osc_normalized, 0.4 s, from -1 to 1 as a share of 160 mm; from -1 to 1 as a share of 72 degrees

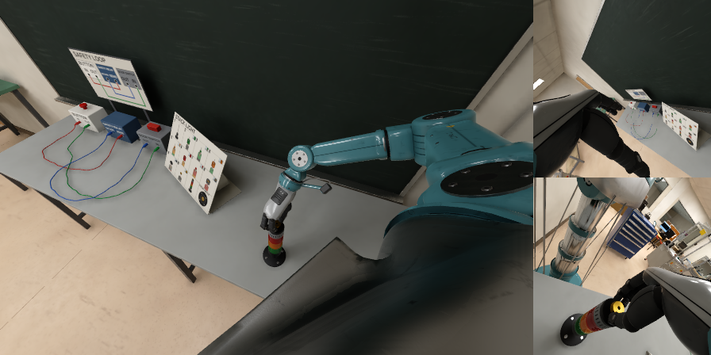R 313 -271 248, 0 -1 -100, -8 100 -1, 18, tips 15 29 124, 24 62 126, 6 63 125. L 342 -67 979, 21 -1 -98, -98 0 -21, 96, tips 15 12 123, 21 -106 124, 4 -106 125. Base. Camera 75 -48 827, 52 -41 -75, -61 -79 0

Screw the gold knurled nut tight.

[-0.004, -0.004, 0.003, 0.002, -0.001, -0.450, 0.93, 0.006, 0.018, -0.005, 0.000, -0.011, -0.005, -0.001, -0.006, 0.001, 0.000, 0.000, 0.000, 0.000, 0.000, 0.000, -1.00, 0.000, 0.000, 0.000, 0.000, 0.000, 0.000, 0.000, 0.000, 0.000, 0.000, 0.000, 0.000]
